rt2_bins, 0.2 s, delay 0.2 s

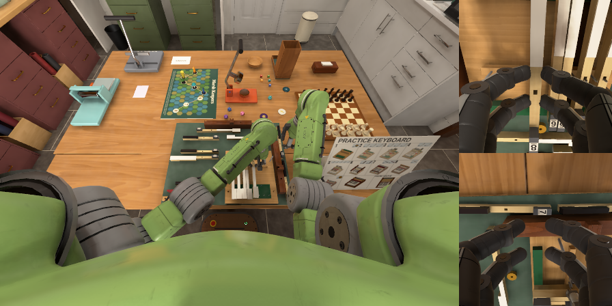R 475 -280 933, 0 0 -100, -100 0 0, 21, tips 18 -18 146, 18 18 147, -18 18 147, -18 -18 147. L 391 -116 888, 1 0 -100, 0 100 0, 7, tips 18 12 146, 18 -11 146, -18 -12 146, -18 11 146. Base. Head 0 63. Camera 96 -2 1565, 45 0 -89, 0 -100 0

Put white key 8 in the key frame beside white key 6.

0 128 128 128 128 128 128 212 128 128 128 128 128 128 128 128 128 128 128 128 128 128 126 128 128 128 255 128 128 128 128 128 128 128 128 128 128 128 128 128 128 128 128 128
